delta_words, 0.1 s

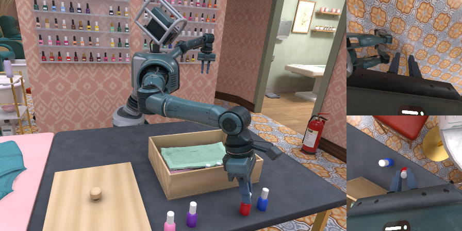R 217 400 481, 26 95 -15, -47 -1 -88, 15. L 224 262 1513, 0 100 0, 100 0 -1, 23. Base. Camera 457, 2 36 93, 100 -6 0

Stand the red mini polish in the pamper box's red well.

R right 1 up 38 away 1 tipaway 0 close 5 L right 0 B500500500
